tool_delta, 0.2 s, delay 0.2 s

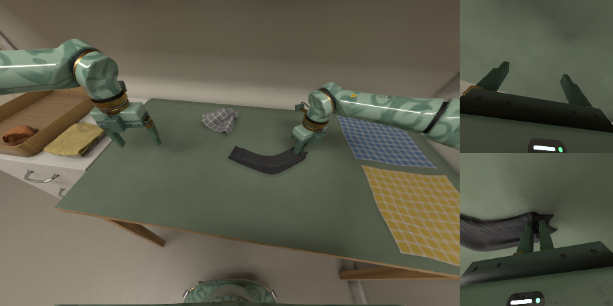R 260 437 379, -1 100 0, 88 1 47, 12. L -273 333 322, 2 100 -1, 100 -1 3, 100. Base. Head 0 50. Camera 1253, 0 77 64, 100 0 0

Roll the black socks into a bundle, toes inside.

R499496504500500500489 L500501500500500500500 B500500500
